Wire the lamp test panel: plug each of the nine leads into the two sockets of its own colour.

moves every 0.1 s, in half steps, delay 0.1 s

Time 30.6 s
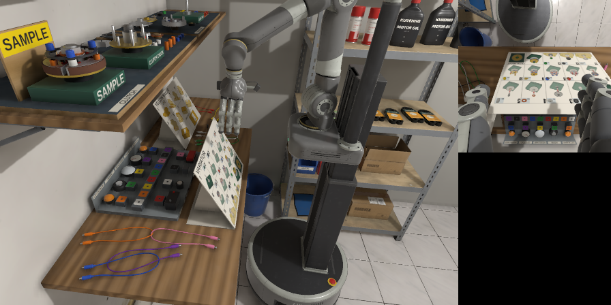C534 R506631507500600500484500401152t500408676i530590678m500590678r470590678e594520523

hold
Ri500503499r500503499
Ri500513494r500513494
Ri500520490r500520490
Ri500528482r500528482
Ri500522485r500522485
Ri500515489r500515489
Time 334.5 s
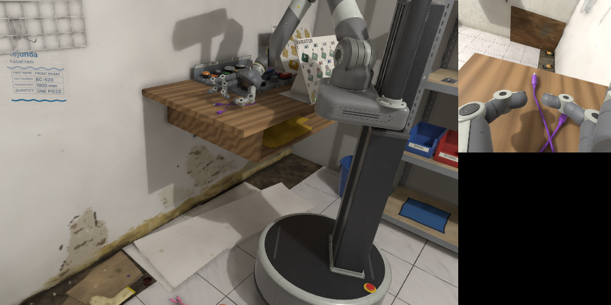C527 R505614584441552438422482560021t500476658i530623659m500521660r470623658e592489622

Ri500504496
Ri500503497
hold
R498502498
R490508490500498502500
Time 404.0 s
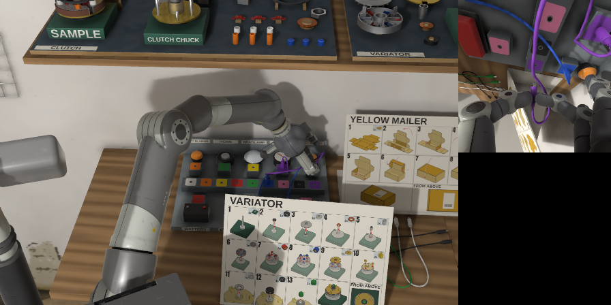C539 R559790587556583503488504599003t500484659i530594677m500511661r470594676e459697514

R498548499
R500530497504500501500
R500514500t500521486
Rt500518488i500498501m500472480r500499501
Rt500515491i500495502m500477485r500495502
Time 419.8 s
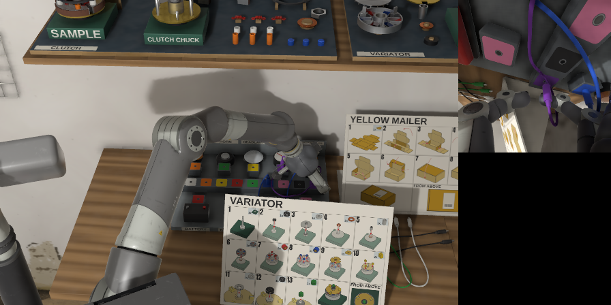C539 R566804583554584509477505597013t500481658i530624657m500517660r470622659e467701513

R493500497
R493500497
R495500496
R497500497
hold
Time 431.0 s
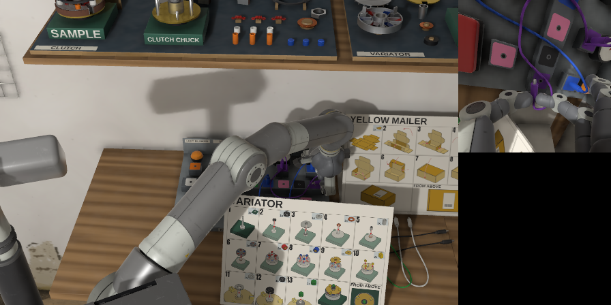C539 R565800582505596528480474594004t500484658i530595676m500512660r470606672e498701494

R498486509509498463500t500509495m500486492
R501492511509498463500t500511494m500484490
R503494512509498463500t500512493m500482489r500501499
R500498513509498463500t500513492m500480487
R500504513509498463500t500515491i500499500m500478485
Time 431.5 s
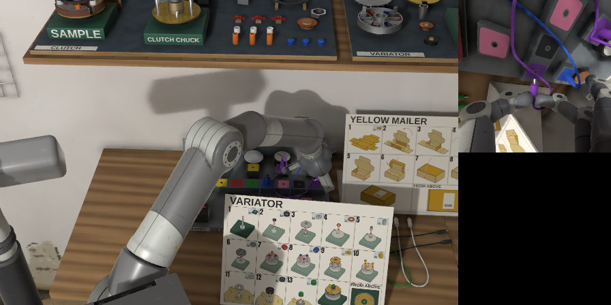C539 R566798585535586537469474591004t500485658i530595676m500512660r470604673e485690495

R498508512509498463500
R495512506508498465500m500477485
R493514502507498469500
R494514501506498474500
hold
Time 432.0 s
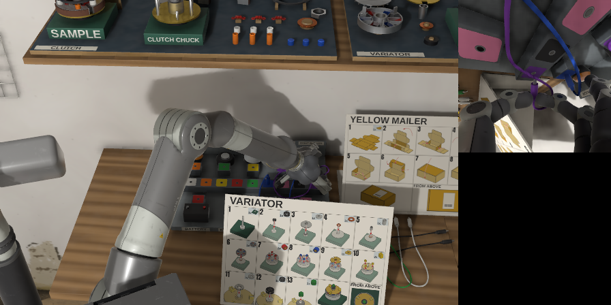C539 R566801587556571543461477589003t500485658i530594676m500512660r470603674e471690504

hold
R503500497500502497500t500512492i500499501m500481488
Rt500509495i500497502m500486493r500503498
Rt500507496i500498501m500489494r500504497
Ri500499500
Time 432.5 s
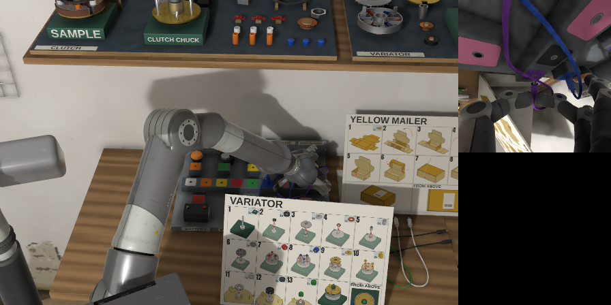C539 R565801587559568544460478589003t500485659i530593677m500512660r470602674e464693509

Ri500501499r500505497
R498502499
R498506499
R498508499
R500506500
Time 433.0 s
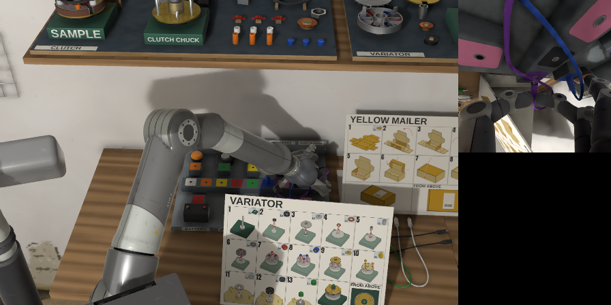C539 R566802587559568544460478589003t500485659i530593676m500512660r470606671e464693509

R500504500
hold
hold
R499502502
hold
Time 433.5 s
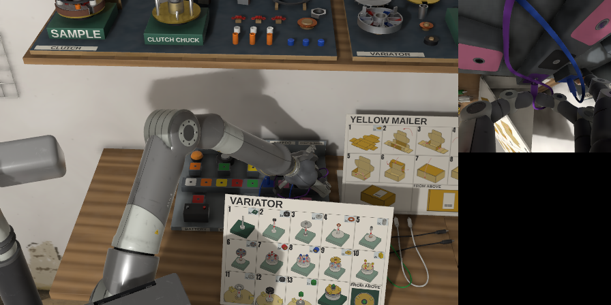C539 R566803587559568544460478589003t500485659i530593676m500512660r470607671e464693509

R499502502
Rt500509494i500501500m500486492r500501499
Rt500511493m500484490
Rt500512493m500482489
Rt500513491m500480487
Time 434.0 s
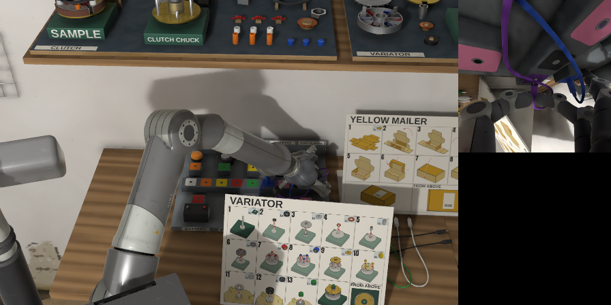C539 R566803587559568544460478589003t500485659i530594676m500512660r470604673e464694510

Rt500515490m500478485
Rm500477485
R499498502
R499494502
R502494501t500514491m500479486
R504498501t500511493i500498501m500484490r500504498
Rt500508495i500497501m500489493r500503498
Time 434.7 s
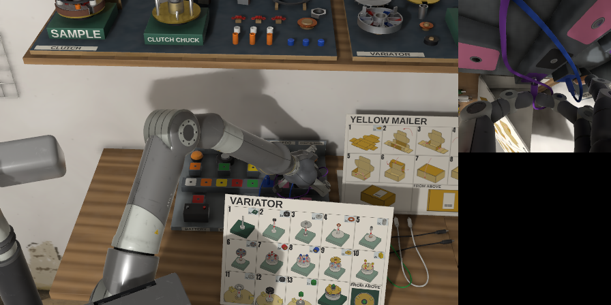C539 R566802588559568544460478589003t500485659i530594676m500512660r470603673e464694509

R502502501i500498501r500504498
R500502500i500501500
R500502500r500501499
hold
R500500500
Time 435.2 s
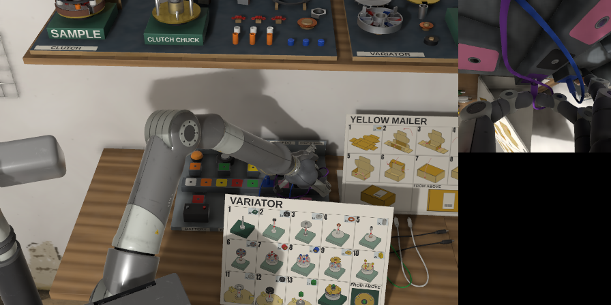C539 R566803588559568544460478589003t500485659i530594677m500512660r470606672e464694510

hold
hold
R501500498
hold
R500500497
R498502499
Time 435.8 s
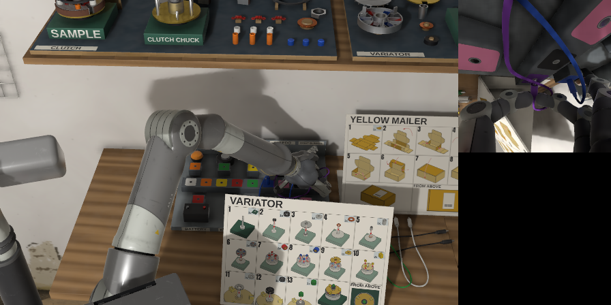C539 R566803588559568544460478589003t500485659i530594677m500512660r470601674e465694510

R498500499499500502500
R495500496496502505500
R493498497495504503500
R491498498493506502500
R491496498493506502500
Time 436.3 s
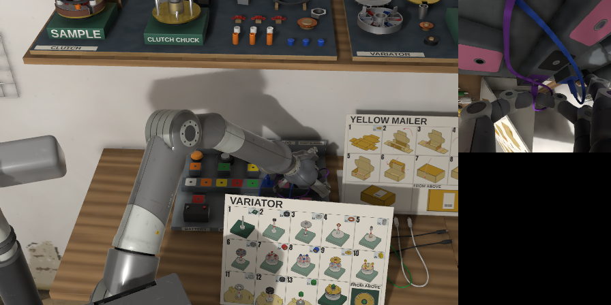C539 R565803587559570541462479590004t500485658i530594677m500512660r470601674e464694509

R491498498493506502500
R494498498493506502500
R492498501493506502500
R493498499492508504500
R494498498492508504500
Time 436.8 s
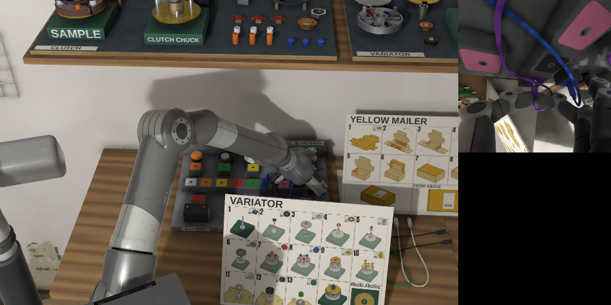C539 R563803586559573533467485593004t500485658i530594677m500512660r470601674e460695512

hold
R498500499
hold
R500500500
hold
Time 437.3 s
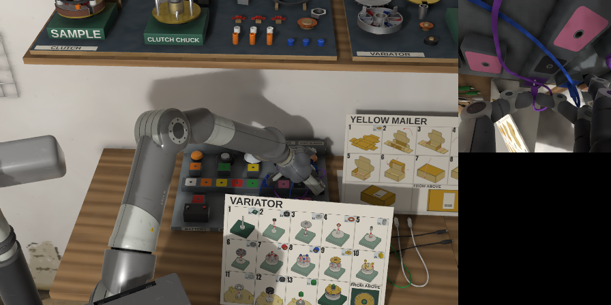C539 R562803586559576528471488595004t500485658i530594677m500512660r470601674e458696513

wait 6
R500478500500502500500
R497454500500506500500t500507496m500489495r500507496
R488430503502514501500i500500499m500489494
R474418507504522501500m500490495
R454420512509534502500t500508495m500488493
